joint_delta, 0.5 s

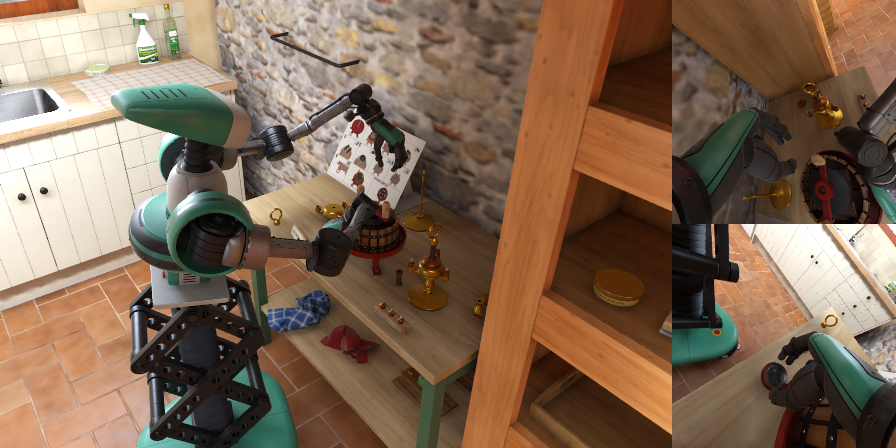R joints 76 3 -86 62 106 -75 -82, 429 118 813, 1 -1 -100, -70 71 -2, 47, tips 15 16 125, 24 78 125, 6 78 125, -10 40 64, -21 39 57. L joints 81 27 -40 80 69 -91 -8, 599 107 1103, 0 1 -100, -68 74 1, 29, tips 15 -25 125, 24 -69 125, 7 -69 125, -10 -40 66, -22 -39 60. Torso joints 246. Base. Camera -2 -1305 1889, 25 80 -55, 95 -30 -1

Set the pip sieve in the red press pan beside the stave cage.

R550655519759522491619519t500489500i500512500m500511500r500500501l500500503 L502500500500500499500499t500500500i500501500m500500500r500500500l500500500 T499 B500500500
